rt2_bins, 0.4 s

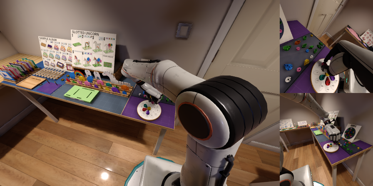R 491 205 68, 2 0 -100, 14 -99 0, 6, tips 22 46 177, 22 85 179, 10 62 96, -14 59 85, -31 58 77. Camera 19 178 611, 68 17 -71, 25 -97 0

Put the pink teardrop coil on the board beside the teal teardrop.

0 120 135 126 128 127 97 255 128 128 128 128 128 128 128 128 128 128 128 128 128 128 128
